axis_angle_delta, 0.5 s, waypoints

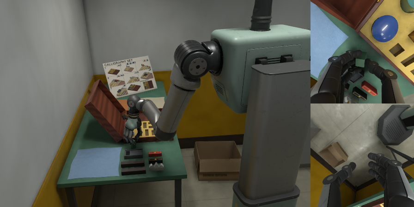R 470 -246 158, 0 0 -100, -77 64 0, 30, tips 0 -25 145, 23 23 147, 0 23 146, -23 23 146. L 481 427 48, -5 10 -99, 47 -87 -11, 17, tips 0 14 144, 23 -10 144, 0 -21 148, -23 -7 144. Base. Camera -769 545 858, 89 -18 -42, -22 -98 -4

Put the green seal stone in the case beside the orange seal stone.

right position: 0.0 0.0 0.0; gripper: 3.0; thumb: 0.0 0.0 0.0; index: 0.0 0.0 -0.1; middle: 0.0 0.0 0.0; ring: 0.0 -0.1 -0.1
left position: 0.0 0.0 1.9; gripper: 0.2; thumb: 0.0 -0.9 -0.3; index: 0.0 0.1 0.0; middle: 0.0 1.5 -0.5; ring: 0.0 0.0 0.0
